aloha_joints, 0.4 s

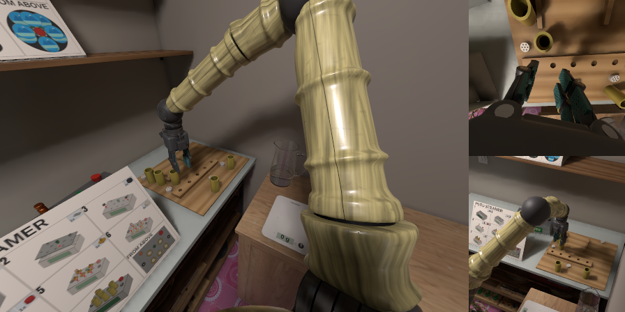R joints 146 23 20 106 -38 -53 27, 718 -222 137, 0 1 -100, 8 -100 -1, 41. Torso joints 535. Base. Camera 121 -54 572, 66 -50 -56, -60 -80 0
[2.556, 0.405, 0.358, 1.859, -0.672, -0.919, 0.467, 0.37, 0.535, 0.000, 0.000, 0.000]

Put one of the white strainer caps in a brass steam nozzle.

[2.617, 0.514, 0.243, 1.900, -0.732, -0.921, 0.381, 0.37, 0.535, 0.000, 0.000, 0.000]
